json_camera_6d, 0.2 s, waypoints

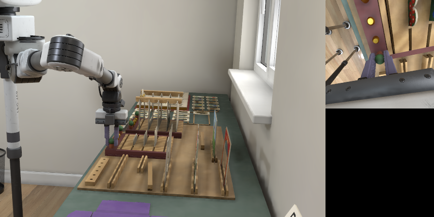R -188 124 1588, -3 98 22, 100 4 -7, 20. Base. Camera 526, 3 -98 -22
{"arm": {"position": [-0.188, 0.124, 1.588], "rotation": [0.078, -0.213, 0.974, 0.997, 0.042, -0.071], "gripper": 0.020}, "base": [0.000, 0.000, 0.000]}

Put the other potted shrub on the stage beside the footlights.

{"arm": {"position": [-0.188, 0.125, 1.588], "rotation": [0.078, -0.213, 0.974, 0.997, 0.043, -0.070], "gripper": 0.038}, "base": [0.000, 0.000, 0.000]}
